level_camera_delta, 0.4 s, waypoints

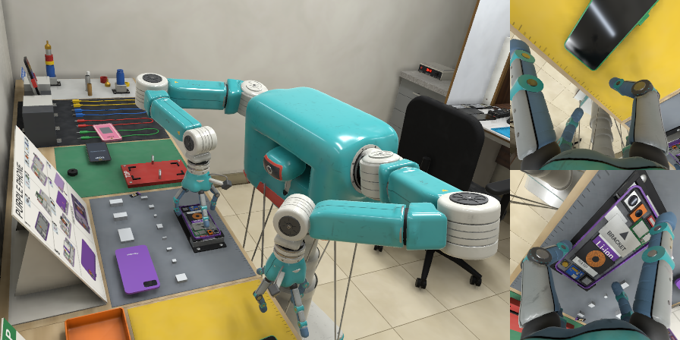R -94 689 1051, -1 100 0, -91 -1 -42, 84, tips 0 -50 123, 93 0 111, 0 48 123, -94 0 111. L 122 655 678, 0 100 0, -90 0 -44, 57, tips 0 35 123, 96 0 108, 0 -35 123, -92 0 112. Base. Camera 740, 5 46 89, 99 -11 0

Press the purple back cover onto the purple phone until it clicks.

R439481370499501499504t500499500i502500497m500502500r497500497 L500500500500500500501t500500500i500500500m500500500r496500496 B500500500
